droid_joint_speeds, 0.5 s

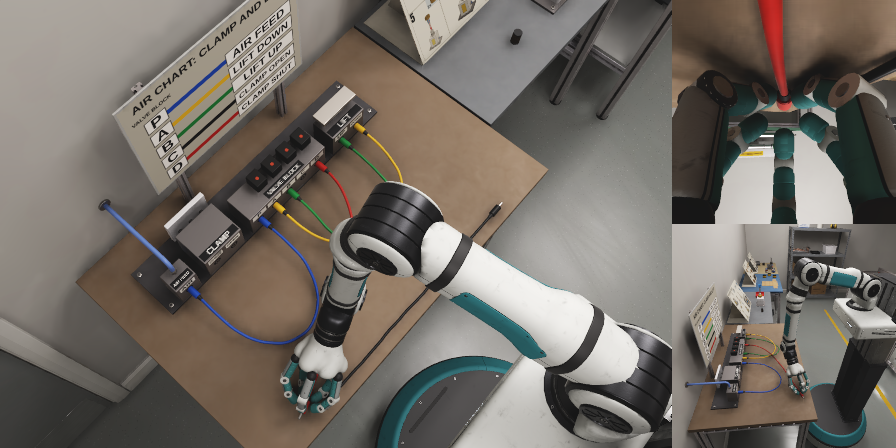R joints -12 69 107 -101 -47 -30, 409 259 876, -23 69 -69, -73 35 59, 28, tips 0 -23 146, 21 -7 145, 12 17 146, -13 18 145, -21 -7 145. Torso joints 892. Base. Camera 240 367 2264, 25 -28 -93, -75 -66 0

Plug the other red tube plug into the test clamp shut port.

[-0.01, 0.03, -0.02, 0.02, 0.00, -0.01, 0.90, 0.000, 0.013, 0.000, -0.011, 0.004, 0.000, -0.006, -0.010, 0.000, 0.007, -0.010, 0.000, 0.012, 0.003, 0.000, 0.000, 0.000, 0.000, 0.000]
